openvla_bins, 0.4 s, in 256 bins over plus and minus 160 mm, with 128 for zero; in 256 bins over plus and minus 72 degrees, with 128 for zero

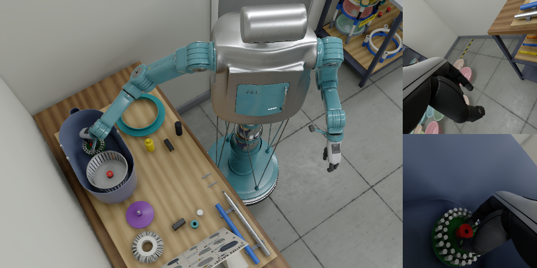R -507 45 1904, 6 48 87, -87 -40 29, 14, tips 14 26 124, 16 66 125, 7 44 65. L 527 125 1713, 2 46 89, -17 -88 45, 22, tips 15 -21 124, 15 -72 125, 6 -43 74. Base. Camera 1775, -2 -46 -89

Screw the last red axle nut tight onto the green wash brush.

129 128 128 128 152 176 0 127 124 129 128 131 129 128 128 128 128 128 128 128 128 128 58 128 128 128 128 128 128 128 128 128 128 128 128
